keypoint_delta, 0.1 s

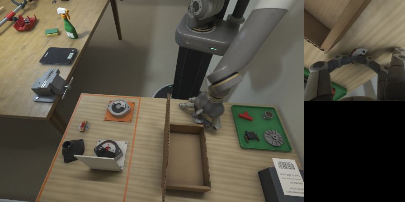R 226 652 351, 0 100 0, -55 0 83, 11, tips 0 -20 158, 30 116 165, 0 14 160, -30 116 165. Camera 1522, -1 82 58, 100 1 0

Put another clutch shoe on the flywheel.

R498485502497500508508500491t500513493i500494505m500481489r500494505
